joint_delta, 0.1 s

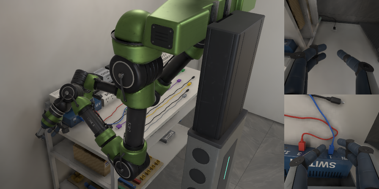R joints -23 26 73 -36 -101 -90, 598 -57 854, -2 8 -100, -29 95 8, 25, tips 0 -21 145, 12 21 147, -12 20 146. L joints -3 -4 129 -41 -99 -95, 492 276 971, 43 -1 -90, 1 100 0, 24, tips 0 21 145, 12 -20 147, -12 -20 147. Torso joints 642. Base. Camera -380 852 1764, 49 -70 -51, -81 -59 3

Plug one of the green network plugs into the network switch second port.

R503415655516576302499t500500499i500499500m500499500 L500501499500500500501t500500500i500500500m500500500
